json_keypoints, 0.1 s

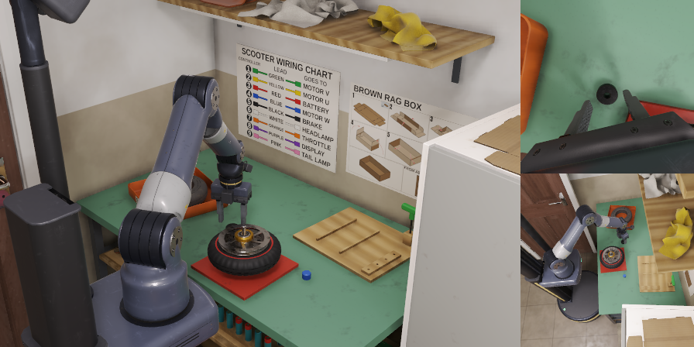R 523 267 43, 0 1 -100, 49 -87 0, 58. Base. Camera -595 -1011 1060, 62 64 -45, 72 -70 -1
{"arm": {"points": [522.0, 266.3, 163.0, 503.2, 301.1, 43.1, 541.9, 232.9, 42.9]}, "base": [0.0, 0.0, 0.000]}

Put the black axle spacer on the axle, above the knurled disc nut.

{"arm": {"points": [523.1, 266.5, 143.9, 504.4, 301.4, 24.1, 543.1, 233.1, 23.8]}, "base": [0.2, -0.1, 0.000]}
